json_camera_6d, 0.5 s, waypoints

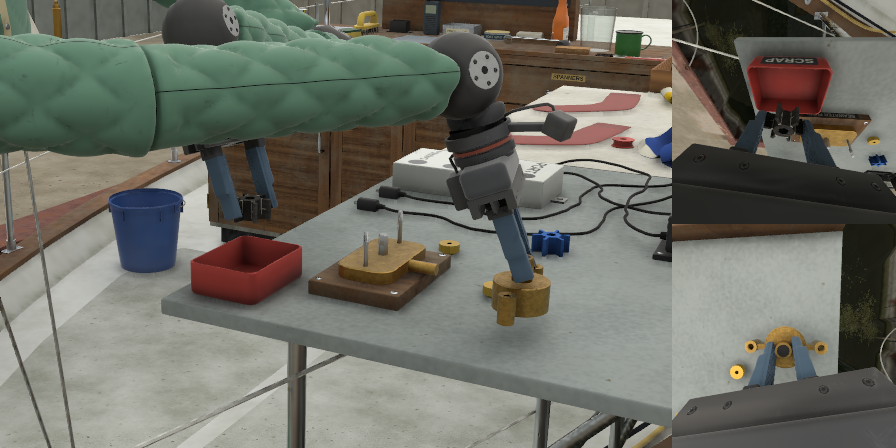R 195 42 1049, 34 92 19, -24 28 -93, 23. L -101 -23 1171, 27 96 4, 64 -21 74, 49. Camera 424, 2 -96 -29
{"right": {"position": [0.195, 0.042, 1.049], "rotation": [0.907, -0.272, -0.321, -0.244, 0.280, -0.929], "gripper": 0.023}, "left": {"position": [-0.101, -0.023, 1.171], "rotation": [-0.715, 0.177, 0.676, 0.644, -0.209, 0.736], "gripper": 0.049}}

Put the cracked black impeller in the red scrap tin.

{"right": {"position": [0.195, 0.041, 1.049], "rotation": [0.907, -0.273, -0.321, -0.244, 0.280, -0.928], "gripper": 0.000}, "left": {"position": [-0.102, 0.021, 1.186], "rotation": [-0.714, 0.176, 0.677, 0.645, -0.209, 0.735], "gripper": 0.039}}
